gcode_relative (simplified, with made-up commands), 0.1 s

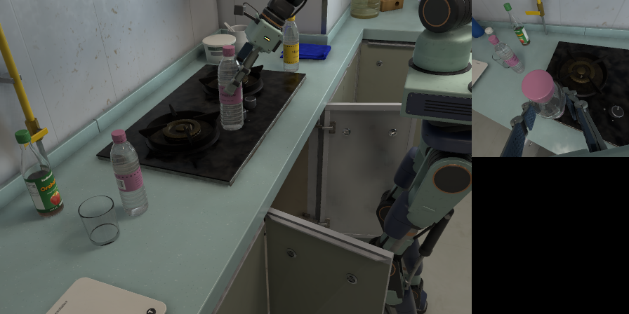R 532 207 1043, 52 34 -78, 54 -84 0, 54. Camera 57 1193 1512, 37 -76 -54, -92 -39 -7

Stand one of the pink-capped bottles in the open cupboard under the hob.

G91 G1 X-2.7 Y-24.1 Z0.7 A0.4 B0.1 C-3.1 S48.2
